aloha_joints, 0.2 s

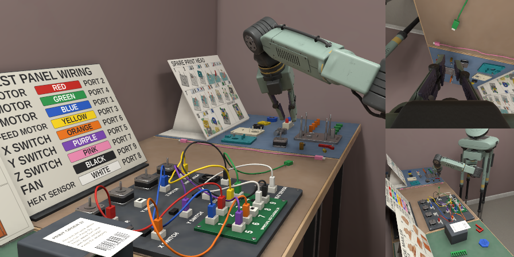R joints -32 102 73 103 -138 -91 -136, 552 -245 992, -46 -31 -83, 78 -58 -21, 20. Torso joints 599. Base. Camera 1065 800 1199, -23 -95 -22, -97 23 0
[-0.561, 1.785, 1.272, 1.797, -2.403, -1.593, -2.369, 0.17, 0.599, 0.000, 0.000, 0.000]

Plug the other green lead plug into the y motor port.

[-0.536, 1.663, 1.321, 1.716, -2.421, -1.666, -2.236, 0.17, 0.599, 0.000, 0.000, 0.000]
